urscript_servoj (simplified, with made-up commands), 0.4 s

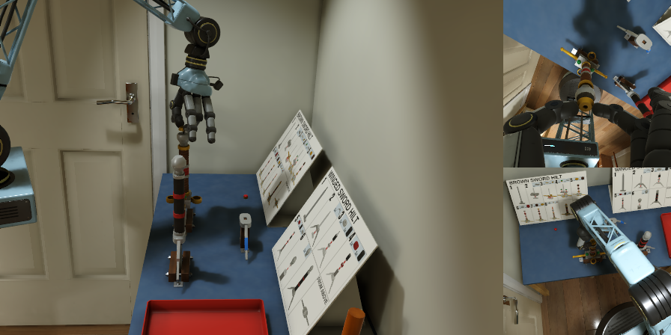R joints -16 19 -15 106 3 68 83, 599 28 315, -22 -5 -98, 14 -99 2, 20, tips 0 -26 158, 30 110 168, 0 18 161, -30 109 168. Torso joints 448. Camera 113 -1361 791, 42 82 -37, 90 -44 4
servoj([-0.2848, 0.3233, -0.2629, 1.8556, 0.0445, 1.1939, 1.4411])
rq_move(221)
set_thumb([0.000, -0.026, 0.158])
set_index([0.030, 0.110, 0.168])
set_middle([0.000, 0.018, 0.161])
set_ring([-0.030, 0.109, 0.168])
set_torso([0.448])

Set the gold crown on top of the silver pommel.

servoj([-0.2836, 0.3342, -0.2618, 1.8660, 0.0470, 1.1731, 1.4391])
rq_move(245)
set_thumb([0.000, -0.023, 0.157])
set_middle([0.000, 0.014, 0.159])
set_ring([-0.030, 0.108, 0.169])
